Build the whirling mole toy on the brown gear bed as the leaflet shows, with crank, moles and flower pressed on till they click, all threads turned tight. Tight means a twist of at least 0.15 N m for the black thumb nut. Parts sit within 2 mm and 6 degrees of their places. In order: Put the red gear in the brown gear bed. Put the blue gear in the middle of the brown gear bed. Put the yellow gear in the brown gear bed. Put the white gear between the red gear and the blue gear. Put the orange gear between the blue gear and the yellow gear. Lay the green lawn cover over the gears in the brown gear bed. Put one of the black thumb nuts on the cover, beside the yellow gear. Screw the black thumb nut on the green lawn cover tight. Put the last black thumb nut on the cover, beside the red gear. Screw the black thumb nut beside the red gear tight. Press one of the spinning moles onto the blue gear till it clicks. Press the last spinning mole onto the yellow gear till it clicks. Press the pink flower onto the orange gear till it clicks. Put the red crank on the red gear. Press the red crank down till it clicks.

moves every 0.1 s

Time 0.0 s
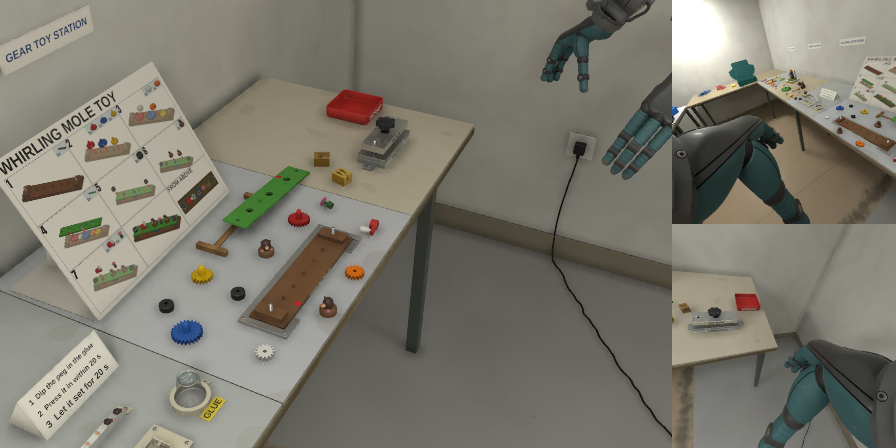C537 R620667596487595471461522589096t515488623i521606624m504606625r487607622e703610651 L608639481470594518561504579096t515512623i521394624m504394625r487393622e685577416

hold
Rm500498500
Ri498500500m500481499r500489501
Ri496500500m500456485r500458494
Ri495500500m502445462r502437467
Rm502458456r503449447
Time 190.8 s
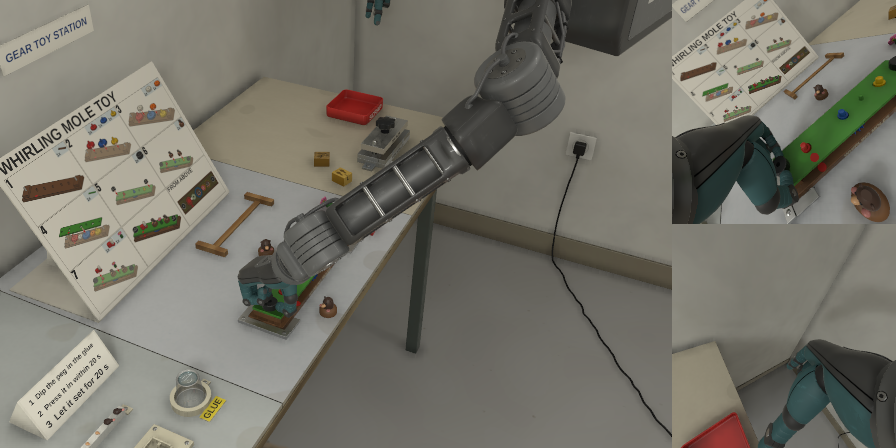C537 R525667683480595475486522596072t515488623i516605624m506544575r490540566e618610714 L477713472501600499577499436010t519471606i518435607m506456566r490458559e564615480

L498499499500519500500t499500500i500501500m500500501r500501500e490516507
L498498499500477500500t500500501i500500501m500500498
L500499499501458500500t500502500i500497500r500500498
L500499500501460501500t500504501i500496500r500500499
L499499500500464501500
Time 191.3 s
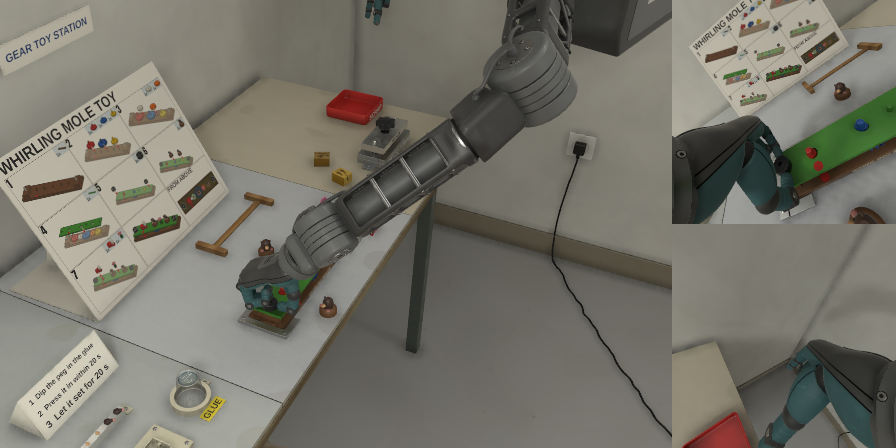C537 R524667683480595475486522596072t515488623i516605624m506544575r490540566e618610714 L477712471500600499596500471015t519474607i517432608m506456565r490459558e567610478

L500500501500468500500t500502500
L500501501501473500500t499501499m500500504r500501503
L500500501501477500500t499500499m500500506r500501505
L501501500500478500500m500500506r500501506
L501502500500478500500t499500500m500500505r500500505
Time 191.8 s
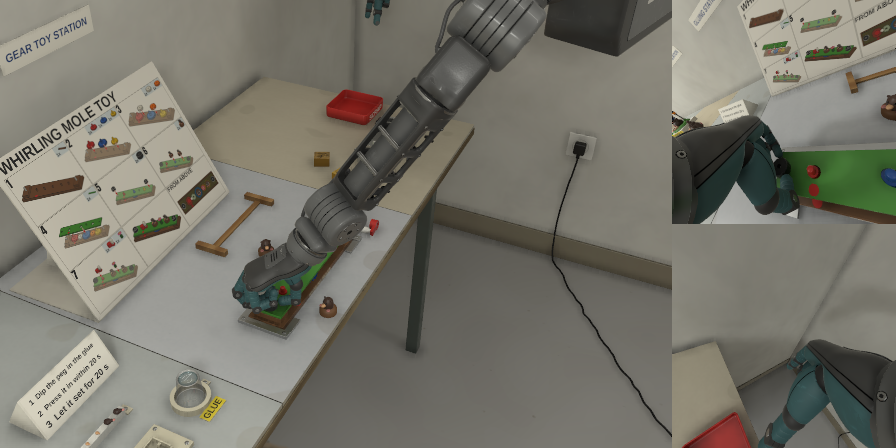C537 R524667683480595475486522596072t515488623i516605624m506544575r490540566e618610714 L476711471500600500598500518017t518475606i517431608m506456571r490460563e554592482

L501502500500477500500t499499500i500501500m500500504e473483515
L502501499500473499500t500495499i501505498m500500501r500499501
L502501498500470499500t500498499i500502499m500500501r500500501e480491513
L502501499500470499500t500499500i500502500m500500501
L501500499500487499500t500498500i500502500m500500501
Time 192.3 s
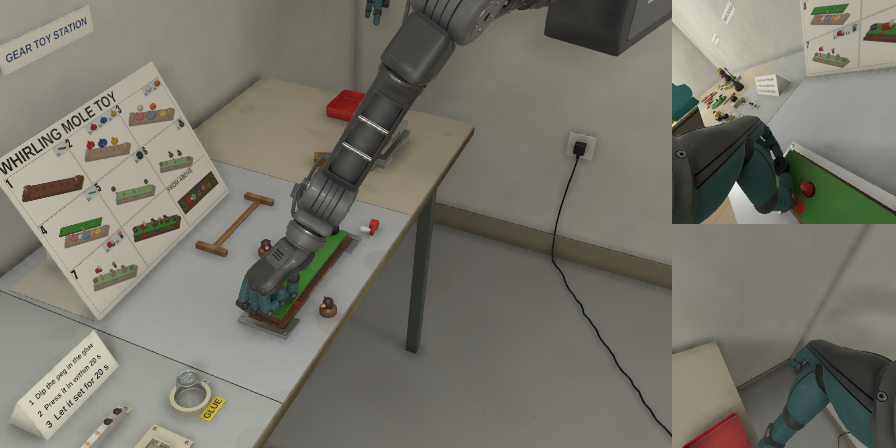C537 R524667683480595475486522596072t515488623i516605624m506544575r490540566e618610714 L476711471500600500579500562013t517473606i518434607m506456574r490460566e542586489

L500499499499511499500t501488496i502511495m500500498r500500498e508501495
L499499499500527500500t502480491i503519490m500500497r500500497
L500499499500531501500i503517491m500500497
L499498500500530501500t501485493i499514493m500500497r500500497
L498498500500527500500t503490496i494508496m500500497r500500497
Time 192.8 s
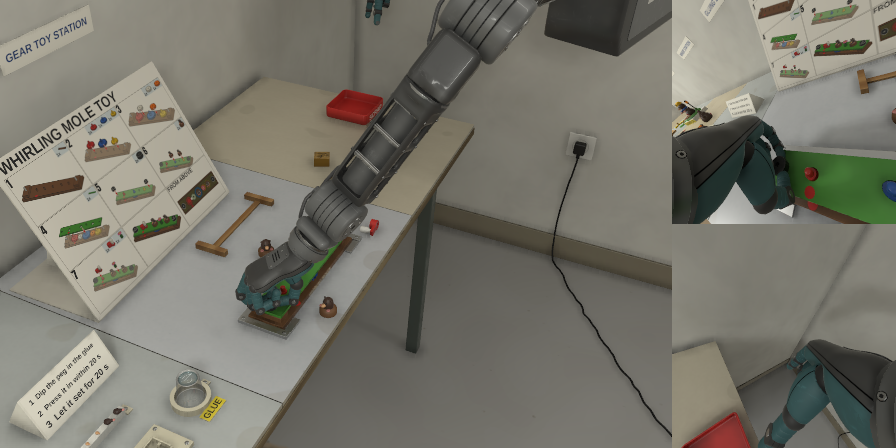C537 R525667683480595475486522596072t515488623i516605624m506544575r490540566e618610714 L477712471500600499598500519008t516470605i519438607m506456570r490460562e551590484

L498497498500526500500t504493498i498506498m500500497
L499497496500526500500t502496499i500503499m500500497r500500497
L498498497499530501500t500498498i500502498m500500497
L498499498499535501500t498499498i500502498m500500497r500499497e522542496
L498499498500537501500t498500499i500502499m500499498r500499499
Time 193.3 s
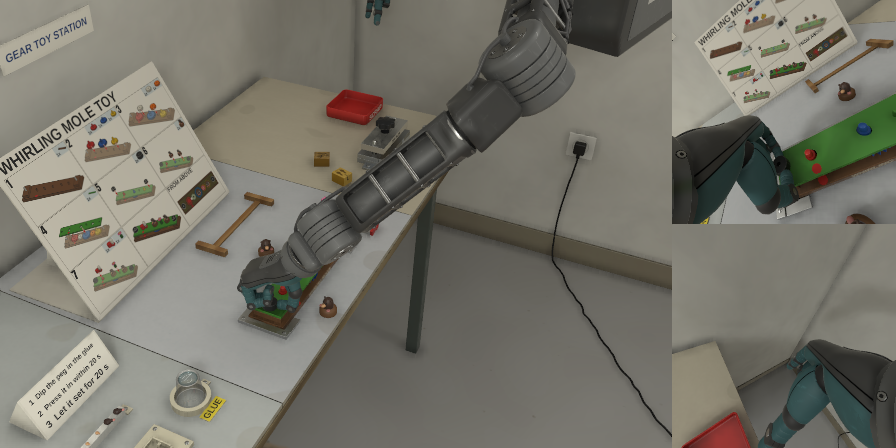C537 R525667683480595475486523596072t515488623i516605624m506544575r490540566e618610714 L477713471500600499594499465009t519470606i518435607m506456565r490459558e565606478

L498499499500543500500i500502500m500500501r499499500
L499499499500548500500i500501500m500500502r500499502
L499499499500521500500t499500500m500500501r500500501e489516508
L499499499500479500500t501500500i500499500m500500499r501500499
L500499500500458500500t500502500i500497500
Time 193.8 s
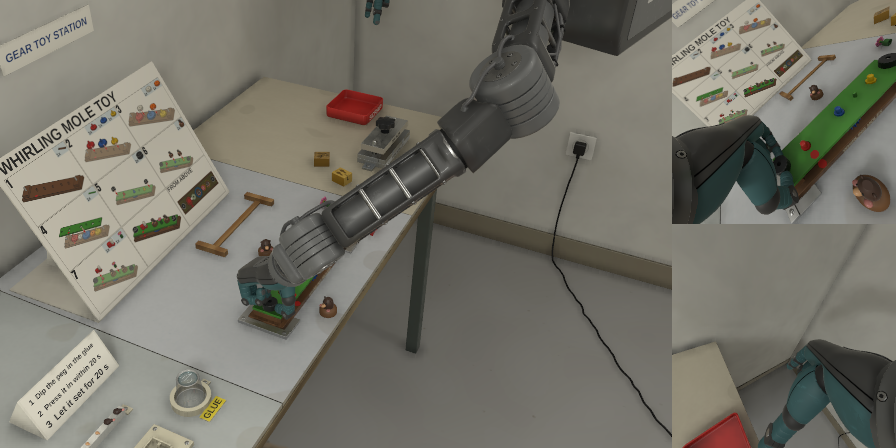C537 R525667683480595475486522596072t515488623i516605624m506544575r490540566e618610714 L477713471501600499584499445011t519471606i517434608m506456566r491459558e563616481

L500498500501458501500t500504501i499496500
L499498500501462501500t500503500
L500499500501466500500i500499500m500500501r500501501
L499500500500471500500t499501499m500500504r499501504
L499501500500475500500t498501500m500500506r499501506
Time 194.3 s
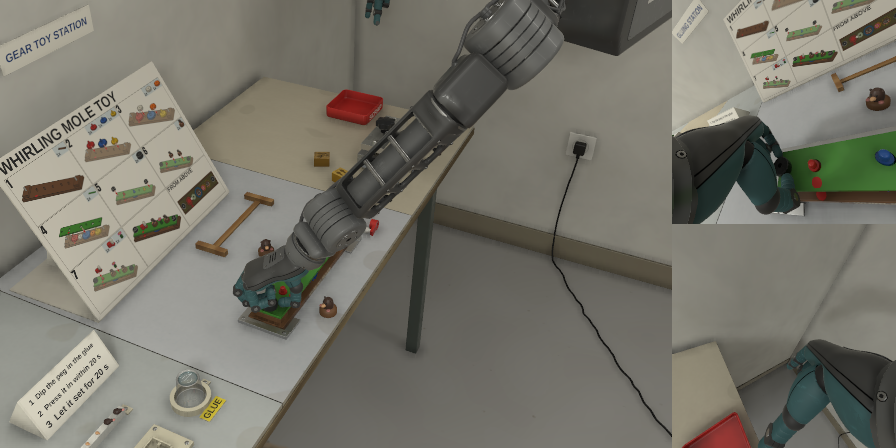C537 R524667683480595475486522596072t515488623i516605624m506544575r490540566e618610714 L476712471500600499600500504016t519475606i517431608m506456568r490460560e560597480

L500501501500477500500m500500506r500501506
L502501500500476500500t499500500m500500506r500500505e471478515
L502501500500473500500t500497499i500503499m500500503r500500502
L501501499500470499500t500498500i500501500m500500502r500499501e477489514
L501501499500468499500t500496499i500503499m500500499
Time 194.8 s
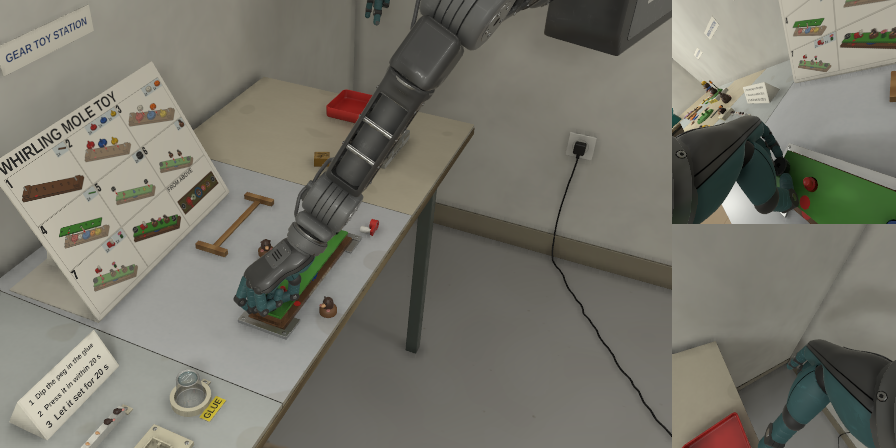C537 R524667683480595475486522596072t515488623i516605624m506544575r490540566e618610714 L476711471500600500586501551014t517473606i517433607m506456574r490460565e545587487

L502501499500478499500t500498500i500502500m500500501r500500501
L501500499500503500500t500493498i501508497m500500499r500500499
L500499499500523500500t501485494i503515493m500500497r500500497
L500499499500531500500
L499498499500529500500i502513494m500500497r500500497
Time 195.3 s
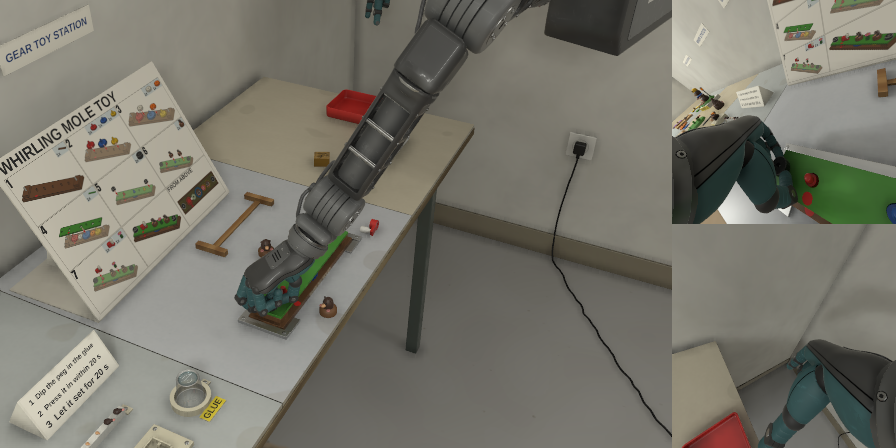C537 R524667683480595475486522596072t515488623i516605624m506544575r490540566e618610714 L476712471500600499595500532009t518470606i518436607m506456571r490460563e546587486

L499498499500526500500t501488495i502512495m500500497r500500497
L499498499500525501500t500492496i501509496m500500497
L499498498500524501500t499495497i501506497m500500497r500500497
Re500500500 L499498498500525500500t499496498i501505498m500500497e531532489
L499498498499529500500t499498499i501503499m500500497r500499497
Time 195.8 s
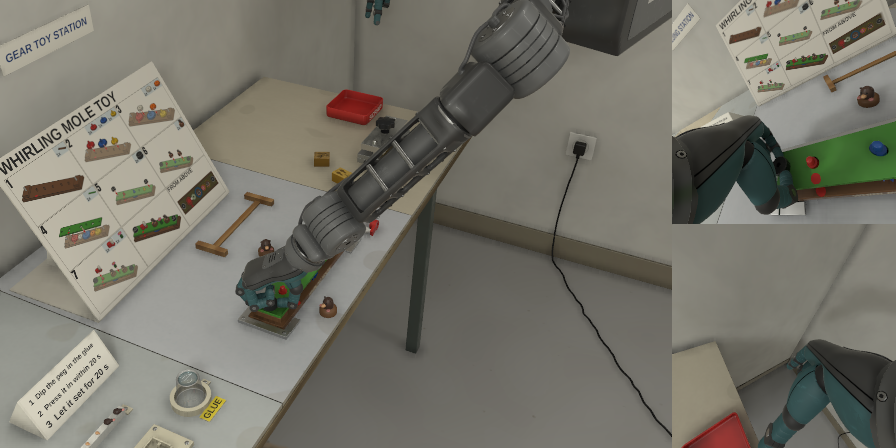C537 R525667683480595475486522596072t515488623i516605624m506544575r490540566e618610714 L477712471500600500599500487009t519470606i518436608m506456566r490459559e562600479

L499499498499533500500t499499499
L499499498500536500500t498500499i500501499m500499500r500499500
L499499499500543500500m500500502r500500502
L499500499500546500500e472530515
L498499499500515500500t500499500i500501500m500501500r500501500
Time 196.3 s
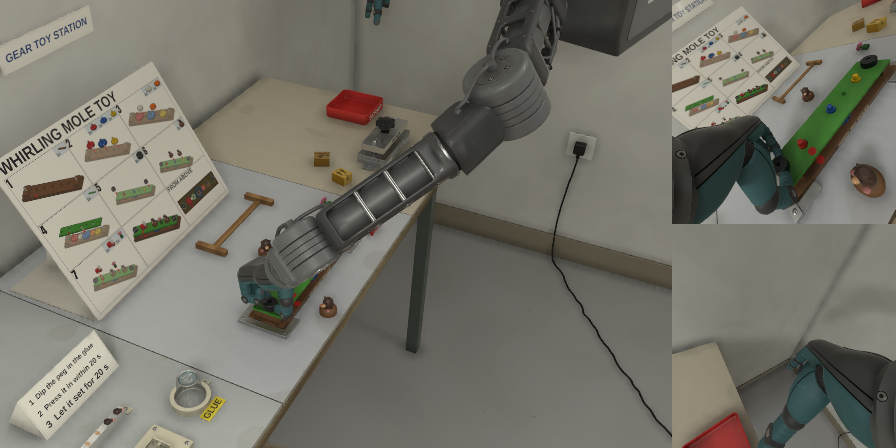C537 R524667683480595475486522596072t515488623i516605624m506544575r490540566e618610714 L477713472501600499568499426010t518471606i518435607m506456567r490459559e561618482

L499498499500474500500t500501501i500500501m500500498r500500498
L500498499501455500500t500502500i500497500
L500498500501456501500t500504500i500496500
L499499500500461501500
L499499501500468501500m500500502r500500502
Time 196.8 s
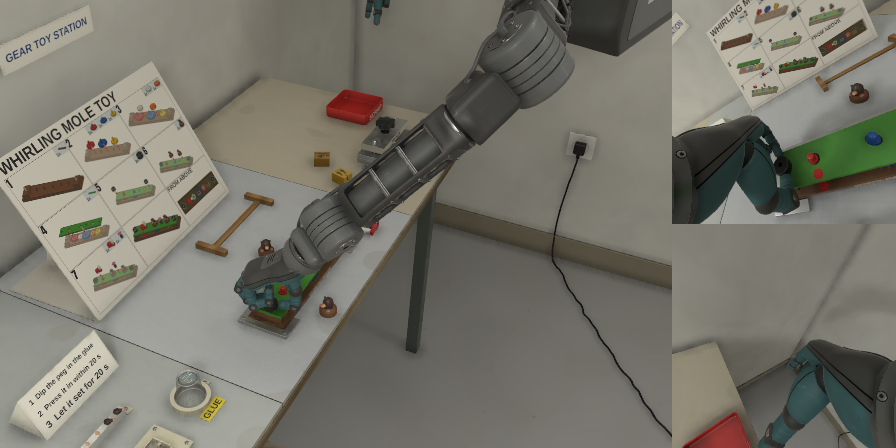C537 R524667683480595475486522596072t515488623i516605624m506544575r490540566e618610714 L477712471500600499599499488016t518475606i518431608m506456565r490459557e564603478

L499500501501474500500m500500505r500501505
L500501501501477500500t499500500m500500506r500501506
L501501501500478500500m500500506r500501506
L501501500500478500500t499498500i499501500m500500505r500500504
L501502499500475499500t500497499i500503499m500500503e474486515
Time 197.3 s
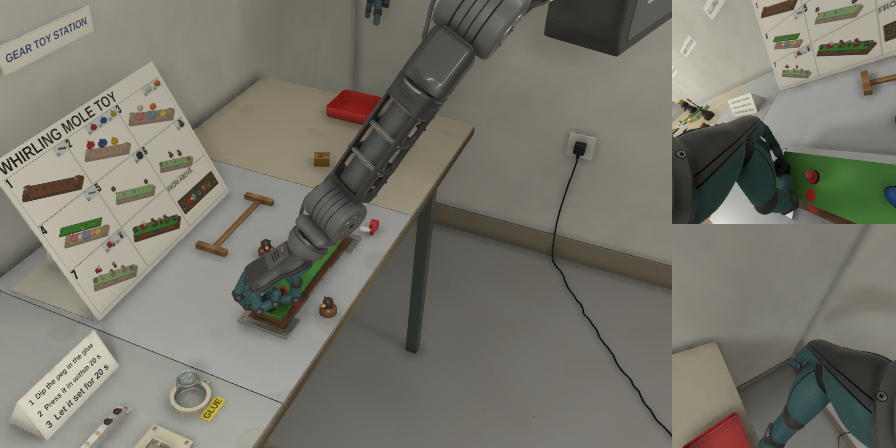C537 R524667683480595475486522596072t515488623i516605624m506544575r490540566e618610714 L476711471499600500595501531016t517475606i517432608m506457573r490460565e549589485

L502501499500471499500t500499500i500501500
L502501499500469499500r500500501
L502501500500473499500
L501500500500484499500
hold
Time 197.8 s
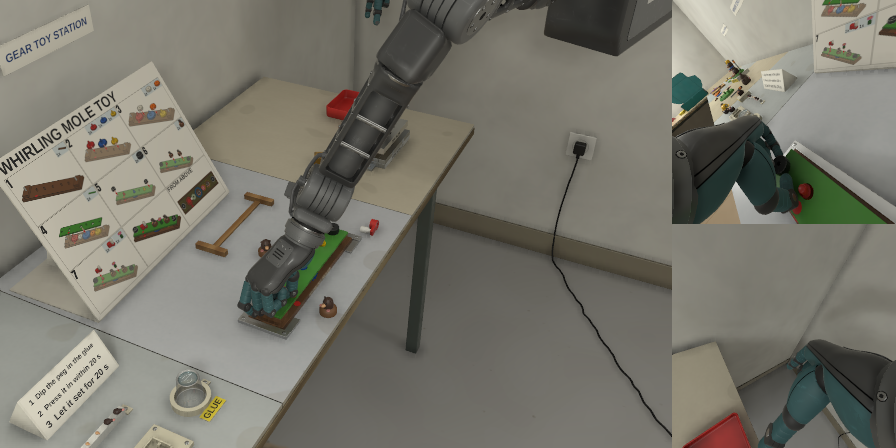C537 R524667683480595475486522596072t515488623i516605624m506544575r490540566e618610714 L477711471500600500575500567015t517474606i517432608m506456574r490460566e541586490

hold
hold
L499499500500514501500t500498499i500502499e509501494
L499499499500527501500t501490497i502509496m500500498r500500498
L500499498500532501500t500496499i500504499m499500500r500500499
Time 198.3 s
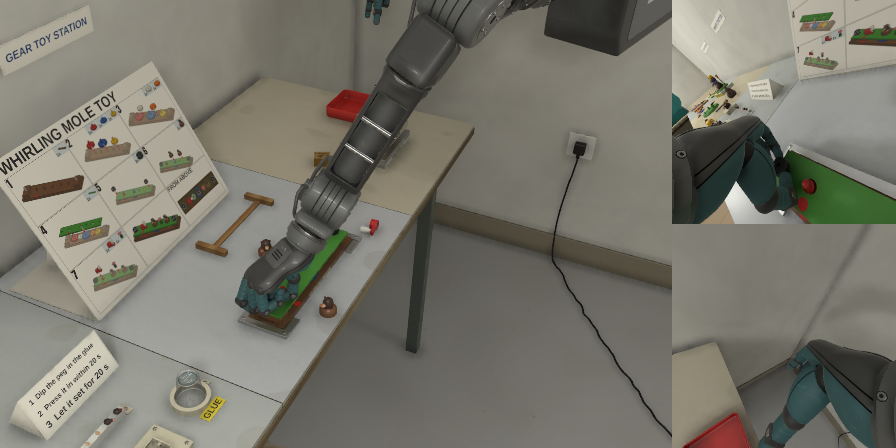C537 R524667683480595475486523596072t515488623i516605624m506544575r490540566e618610714 L476711471500600500589500546010t518471606i518435606m506456573r490460565e544586488

L500499499500531500500t501489496i502510496m500500498r500500497
L499498499500529500500t501485494i502513494m500500497r500500497
L499498499499528500500t500486494i502512494
L499497499499527501500t500487495i502512495m500500497r500500497
L498497499500528501500t499492497i501508497m500500497r500500497
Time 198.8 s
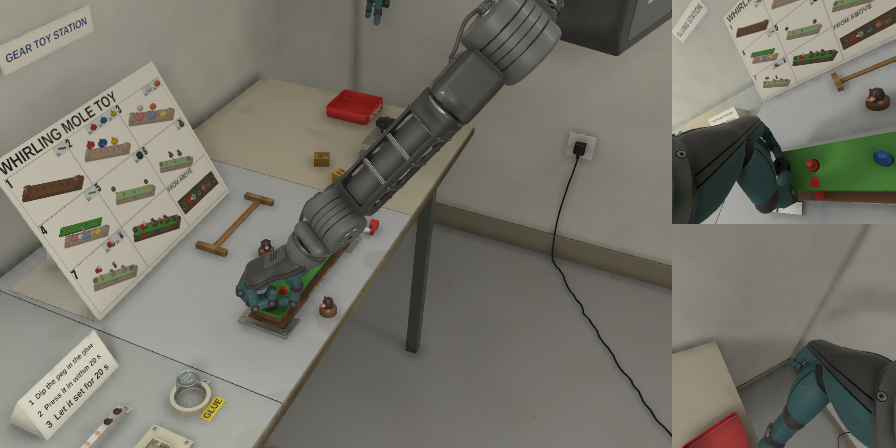C537 R525667683480595475486523596072t515488623i516605624m506544575r490540566e618610714 L477712471500600499600500496009t519470607i518436608m506456569r490460561e558596480

L498498498500532501500t499495497i501506497m500500497
L498498499500536500500t499496498i501504498m500500497r500499497
L499498499500541500500t499497498i501503498m500500497
L498498499500548500500t499498499i501502499m500499498
L498498500500537501500t499499499i500501499
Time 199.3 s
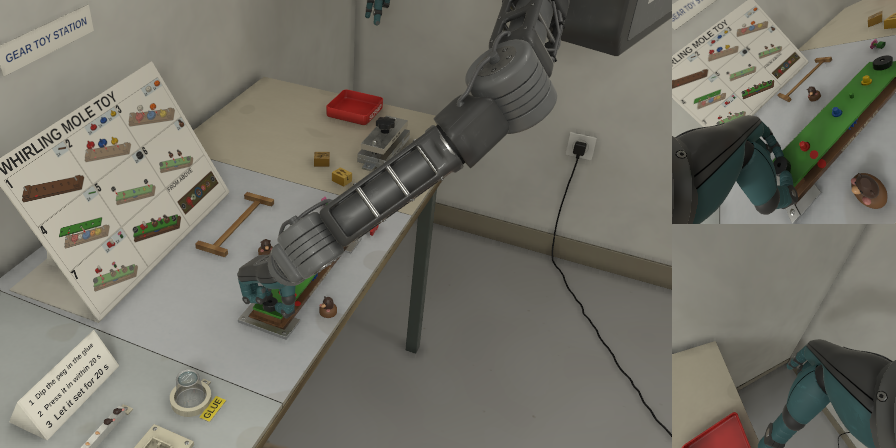C537 R525667683480595475486522596072t515488623i516605624m506544575r490540566e618610714 L477712472501600499572499430010t518471606i518435608m506456565r490459558e562614481

L498498500500497501500t499500500i500501500m500500501r500500501e505500499
L499500500500463500500t500502500i500499500m500501502
L500500500501453500500t499504501i499496500
L499500500501455501500t500504501
L499500500500461501500t500503500
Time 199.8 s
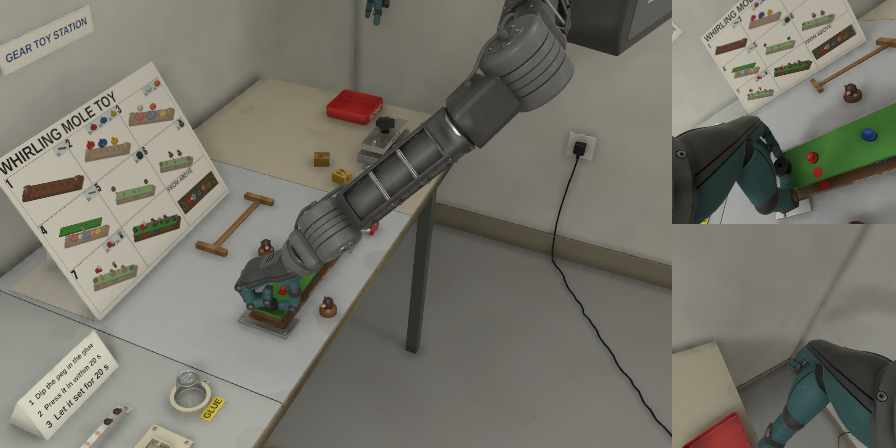C537 R524667683480595475486522596072t515488623i516605624m506544575r490540566e618610714 L477712471500600499599500484016t518475608i517432608m506457567r490459559e564605478

L500500500500469500500t500501499m500500503r500501503
L500500500501474500500m500500505r500501505
L500501500501475500500m500500506r500501506
L501502500500475500500t499499500m500500505r500500505e470481515
L501502500500472499500t500496499i501503499m500500502r500500502
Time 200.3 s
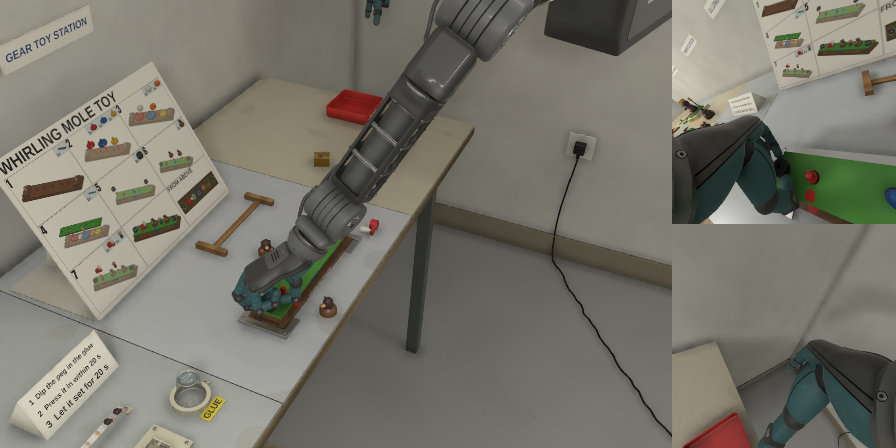C537 R524667683480595475486522596072t515488623i516605624m506544575r490540566e618610714 L476711471499600500595501532016t517475607i517431608m506457573r490460566e550589484

L502501499500468499500t499499500i500501500m500500501r500500501
L502501499500467499500t500495499i501505499m500500499r500500499
L502500499499486499500t501488496i502511496m500500497r500500497e496501502
L501499499499512500500t502479491i503519490
L500499498500529501500t502480491i503518490m500500497r500500497
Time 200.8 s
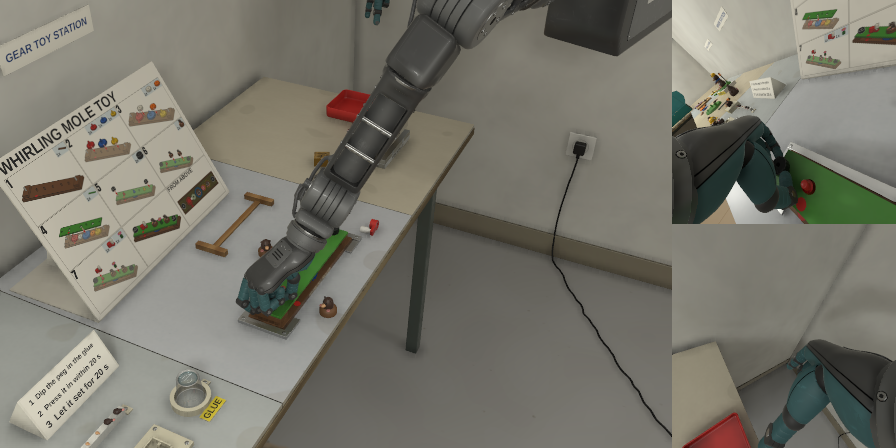C537 R525667683480595475486522596072t515488623i516605624m506544575r490540566e618610714 L476711471500600499587501549010t518471606i517435607m506457571r490460563e544587488

L499498498500533500500t501484493i503516492m500500497r500500497
L499498498500532500500t501486494i502514493m500500497
L498499499500531500500t502489494i497511494m500500497r500500497
L499499498499529501500t502492496i500507496m500500497r500499497
L499498497499531501500t501494497i501505497m500500497
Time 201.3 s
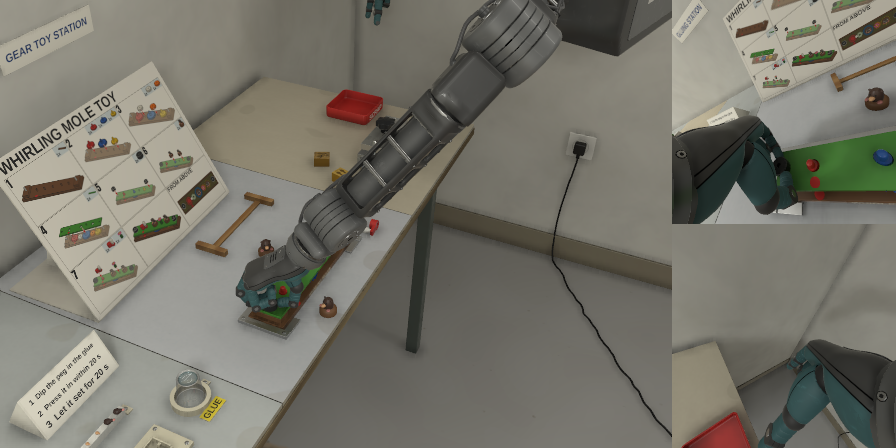C537 R525667683480595475486523596072t515488623i516605624m506544575r490540566e618610714 L477712471500600499600500495010t518471607i518436608m506457566r490459558e559597480

L499499498500535500500t500496498i501503498m500500497r500499498
L499499498500539500500t499497498i501502498m500499498r500499498
L499500498500544500500t498498499i500501499m500499500r499499500
L499501499500549500500t498499499m500499502r500500501
L499500500500529500500t499500500i500501500m500500501
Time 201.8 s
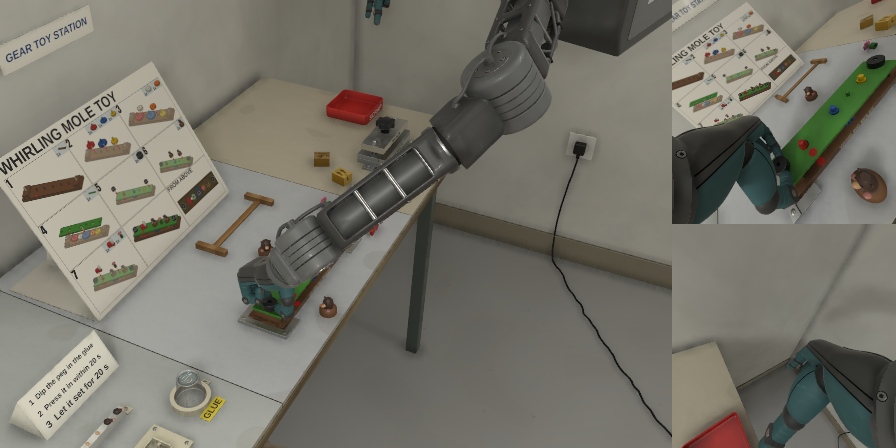C537 R525667683480595475486522596072t515488623i516605624m506544575r490540566e618610714 L477713472501600500569499428011t519471606i518435607m506456565r490458558e560615481

L499499499500487500500t500500501m500501499r501500500
L500499499500459500500t500502500i500498500r500500499
L501499500500453500500t500504500i500496500
L500499500500455500500
L499499500501462501500m500500501r500500501
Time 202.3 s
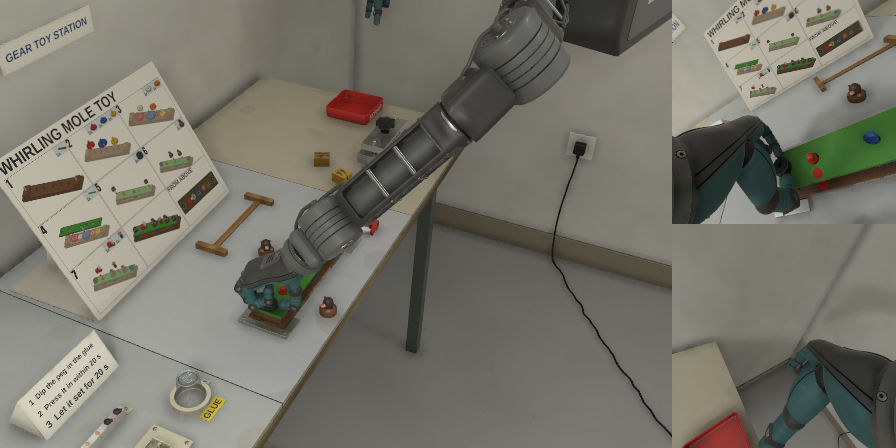C537 R524667683480595475486522596072t515488623i516605624m506544575r490540566e618610714 L477712471501600499599499487016t519475607i518432607m506457564r490458557e563602479

L500500500501469501500t499501500m500500505r500501505
L501501500500473500500t499500500m500500506
L501501500500474500500t499498500i500501500m500500509r500501508
L500501500500472500500t499497499i499502499r500501505e471483515
L501501499500468499500t500493498i500506498m500500501r500500501
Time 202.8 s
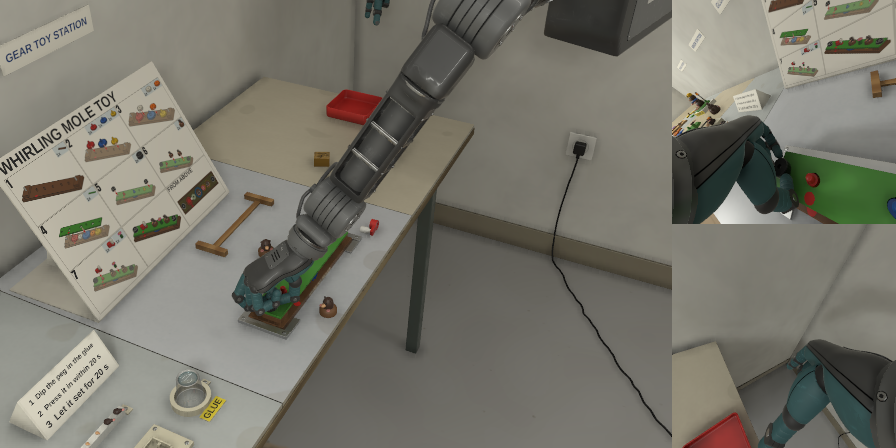C537 R524667683480595475486522596072t515488623i516605624m506544575r490540566e618610714 L476711471499600500592501538014t517474606i517433607m506457574r490460566e549589485

L502501499500465499500t500497499i500503499m500499501r500500501
L502501500500477499500t501492498i501507498m500500498r500500498
L500500500499504500500t502485494i503513494m500500497r500500497
L499499499499525500500t503480490i504519490
L499499499500532500500t502482491i503517491m500500497r500500497
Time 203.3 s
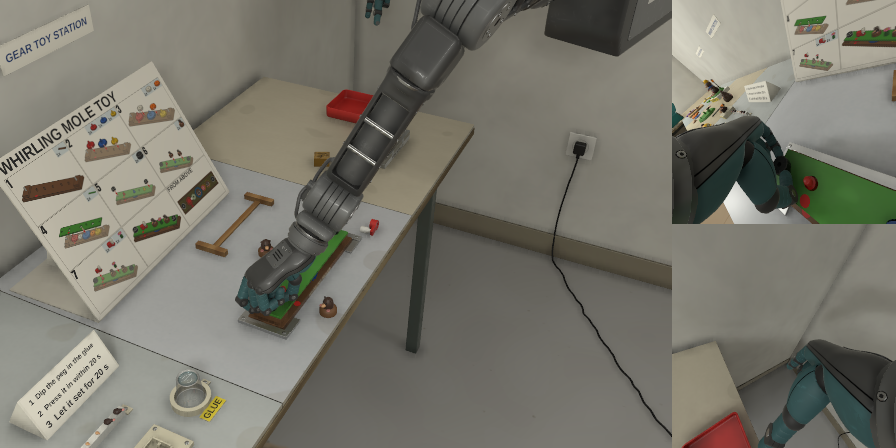C537 R525667683480595475486522596072t515488623i516605624m506544575r490540566e618610714 L477711471500600499591500542009t519470606i518435607m506457570r490460562e545587487

L498499499500530500500t501483492i503516492m500500497r500500497
L499499499500528500500t500487494i503513494m500500497
L498499499500527501500t499490496i501509496m500500497r500499497
L498499500500526501500t499493497i499506497m500500497r500499497
L499499499499528500500t499495498i499504498m500500497
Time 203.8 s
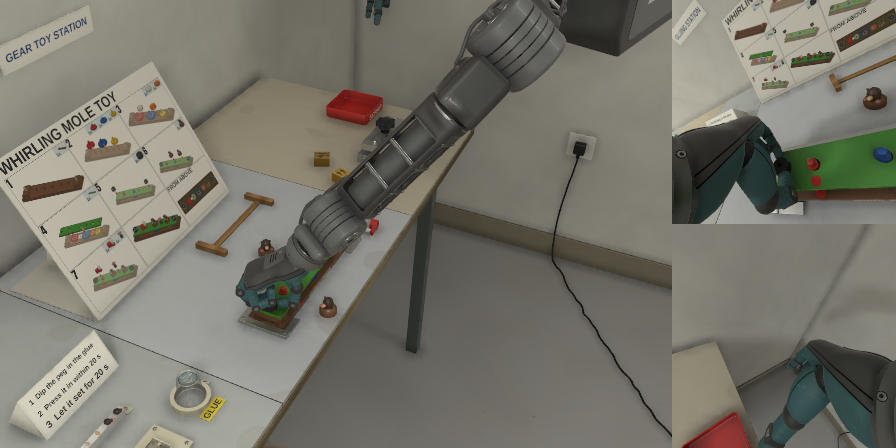C537 R525667683480595475486523596072t515488623i516605624m506544575r490540566e618610714 L477712471500600500600500493010t518471607i518436608m506457565r490459557e560598479

L499499499499533500500t499496498i500503498m500499498r500499498e523538496
L499499499500536500500t499498499i500502499r500498500
L499500499500540500500t499499499i500501499m500499501r500499501
L499501499499547500500i500501499m500500503r500501503
L499500500500532500500i500501500m500500502r500501501e481523511
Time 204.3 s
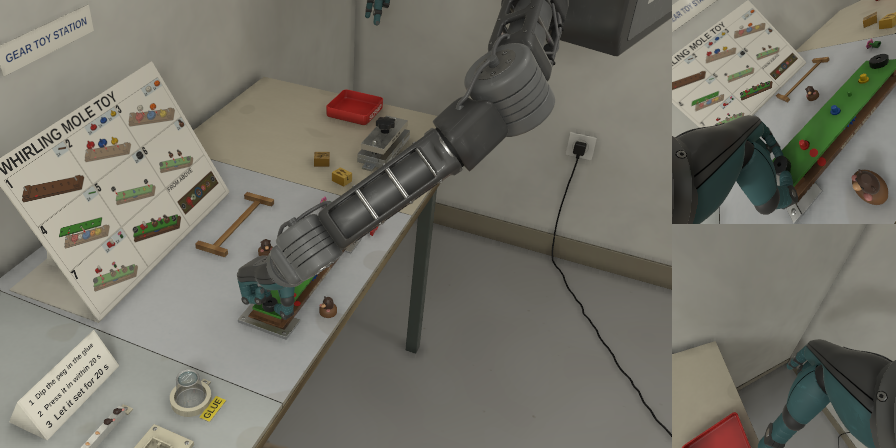C537 R524667683480595475486522596072t515488623i516605624m506544575r490540566e618610714 L477712471500600499570499429010t518471606i518435607m506456566r490458558e561616481

L499499500500492500500t500500501i500501500m500500499r500500499
L500500500500462500500t500502500i500498500
L501499500501456501500t499504501i499496500
L499499500501461501500
L499499500501465500500t500502499i500498500
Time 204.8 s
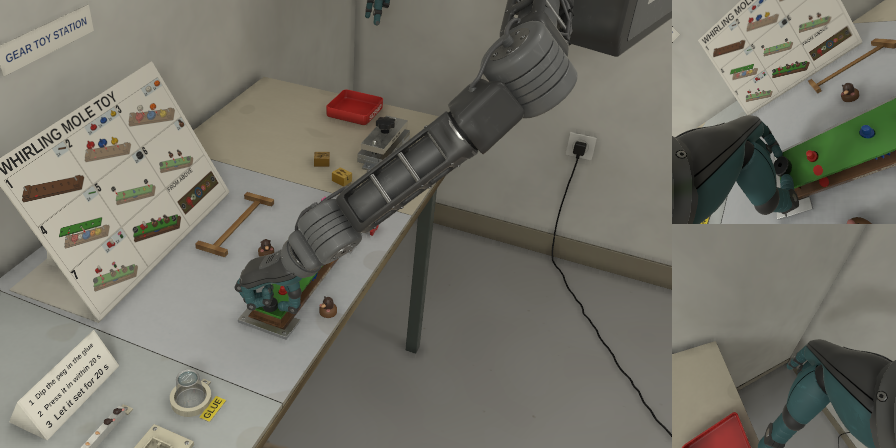C537 R525667683480595475486522596072t515488623i516605624m506544575r490540566e618610714 L477712471500600500598500480016t517475607i517432607m506456564r490458557e566607478

L500500500500471500500t500501499m500501505r500501504
L501501500500475500500m500500506r500501505
L501501501501477500500m500500506r500501505
L501501501501477500500m500500505r500501505
L500501500500475500500t500498500i500501500m500500505r500501504e470481516
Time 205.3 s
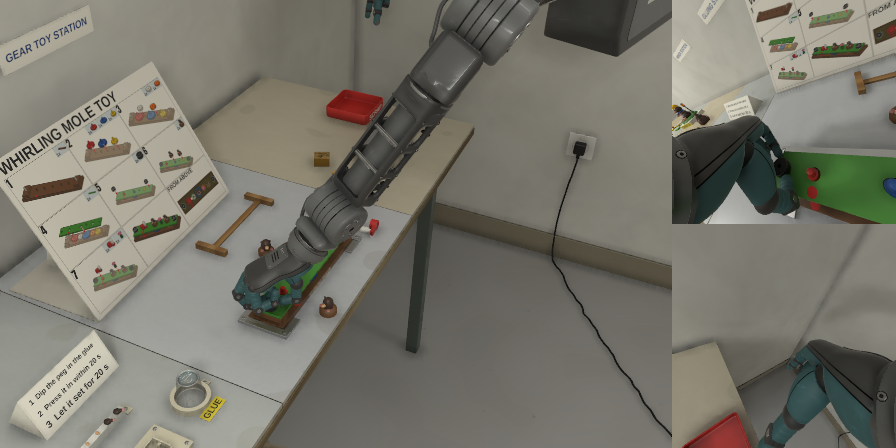C537 R524667683480595475486522596072t515488623i516605624m506544575r490540566e618610714 L476711471499600500597500526017t518476606i517431607m506456572r490460564e551590483

L501501500499472499500t500494498i501505498m500500502r500500502e475485515
L502501499499468499500t500498500i500502500m500500501r500500502
L502501499500470499500t500493498i501506498m500500498r500500499
L501500499500491499500t501486495i502512495m500500497r500500497
L500499499500517500500t502480491i503517491m500500497e510504493
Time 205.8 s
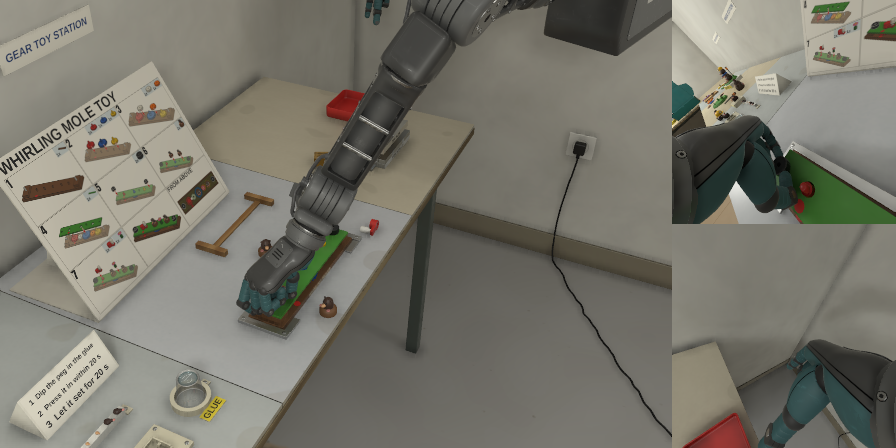C537 R524667683480595475486522596072t515488623i516605624m506544575r490540566e618610714 L476711471500600499582500557010t518471606i518435607m506456571r490460563e542586489

L499499499500531501500t502483492i503515492m500500497r500500497
L499499499500533501500t501486494i503513494m500500497r500500497
L498499499500531500500t500489495i502511495m500500497
L498499499500530500500t500490495m500500497r500500497
L498499499499529500500t500491496i500509496m500500497r500499497
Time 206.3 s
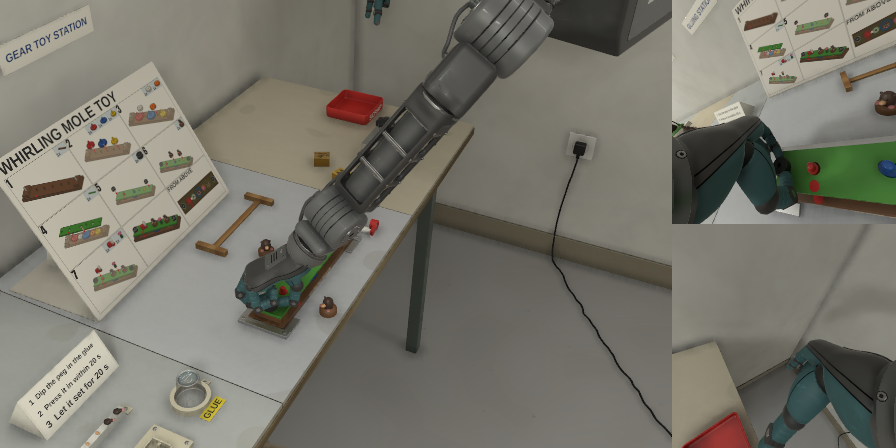C537 R525667683480595475486523596072t515488623i516605624m506544575r490540566e618610714 L477712471500600500600500504010t518471606i518436607m506456567r490460559e556594481

L499499498499531501500t500492497i501507497m500500497
L499499498500536501500t500494498i501504498m500500497r500499498
L499499499500539500500t499497498i501502499m500499498r500499498
L499500499499544500500t498498498i500501499r499499499
L499501500500550500500t499499499m500500501r500499501
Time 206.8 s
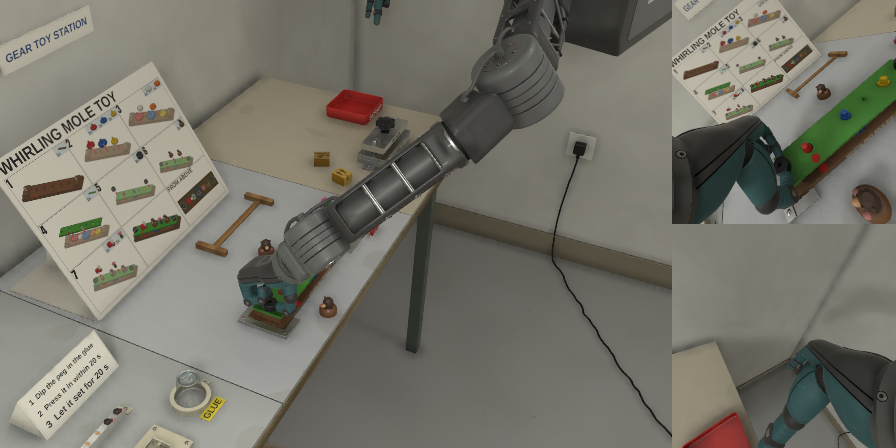C537 R525667683480595475486522596072t515488623i516605624m506544575r490540566e618610714 L477712471500600499579499438011t519471606i518435607m506455563r490458556e563612480

L499500500500523500500i500501500m500500501r500500501
L499499500500481500500t500501501i500500501m500501500
L500500500501456500500t499503500i500498500e524475488
L500499500501453500500t500504500i500496500
L500499500501457500500
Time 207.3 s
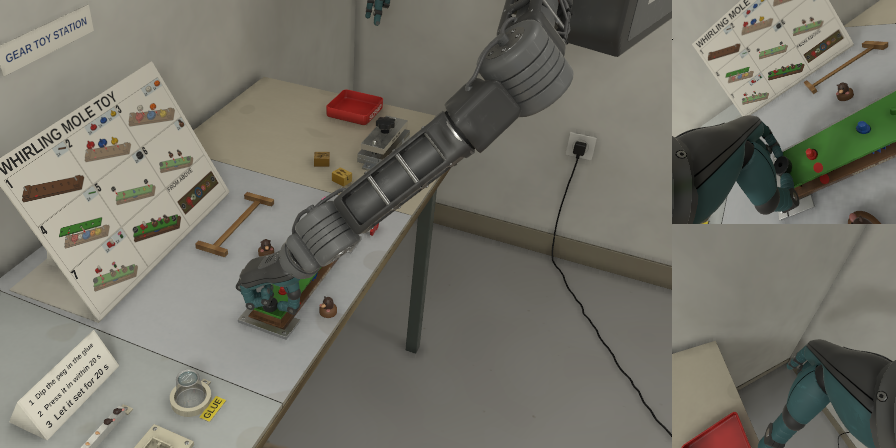C537 R525667683480595475486522596072t515488623i516605624m506544575r490540566e618610714 L477712471501600499597499476015t518474606i518432607m506456564r490458557e564607479

L500500501500464500500t500502500m500500503r500501502
L500501500500470500500t499500500m500500506r500501505
L501501500500473500500t499500500m500500506r500502506
L501501500500473500500t499498500i499501500m500500508r500501507
L501501500500471500500t500497499i500503499m500500505r500501504e472484515
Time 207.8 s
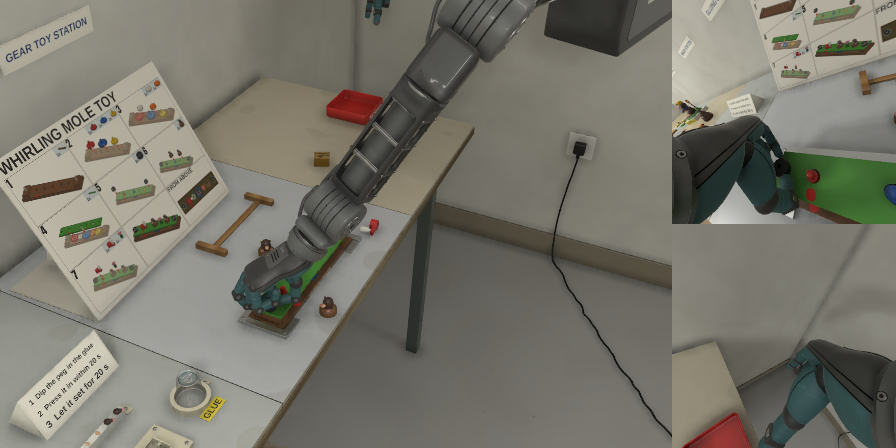C537 R524667683480595475486522596072t515488623i516605624m506544575r490540566e618610714 L476711471500600500595500530015t517475606i517431608m506457572r490460565e550589484

L501502499500468499500t500499500i500501500m500500504r500500503
L502501498500466499500t500496499i501503499m500500501r500499500
L502501499500482499500t501489496i502509496m500500497r500499498
L501500499500508500500t502480492i503518491r500500497
L499499499499527500500t502481491i503518490m500500497r500500497
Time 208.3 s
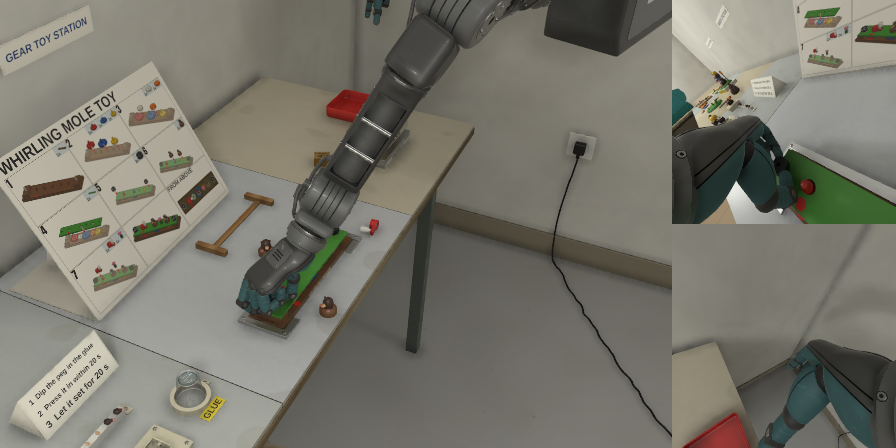C537 R524667683480595475486522596072t515488623i516605624m506544575r490540566e618610714 L476712471500600500586500550010t518470606i518435607m506457571r490459563e543587488

L499498499499532500500t501483492i503516491m500500497r500500497
L499498499500531501500i503516492m500500497r500500497
L498498499500528501500t500486493i500513493m500500497r500500497
L498498499500526500500t500489495i501510495m500500497r500500497
L498498499500526500500t499493497i499507497m500500497
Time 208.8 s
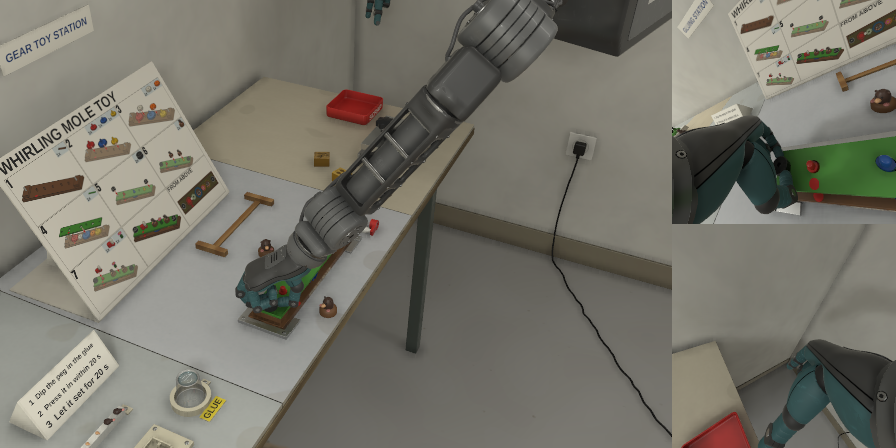C537 R525667683480595475486523596072t515488623i516605624m506544575r490540566e618610714 L477712471501600499600499501009t518470606i518435608m506457567r490459559e557595480

L498498498500530500500t499496498i500504498m500500497r500499497
L498499498499534501500t499497498i500503498m500500497e522542496
L499499498499536501500t499499499i500501499m500499498r500499499
L499500499500541500500i500500499m500499500r500499501
L499500499500549499500t498500500m500500503r500500502
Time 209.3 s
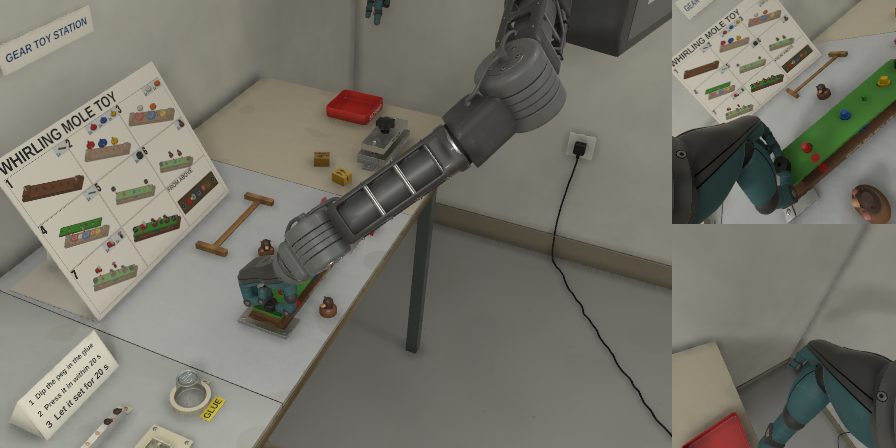C537 R525667683480595475486522596072t515488623i516605624m506544575r490540566e618610714 L477713471500600499579499439010t518471606i518435607m506456564r490458557e564613480

L499499500500540500500m500500504r500501503
L499498500500520500500i500501500m500500504r500501503
Lt499498498i500502499m500500502
Lt500497498i501503499m500500499r500499499
Lm500500497
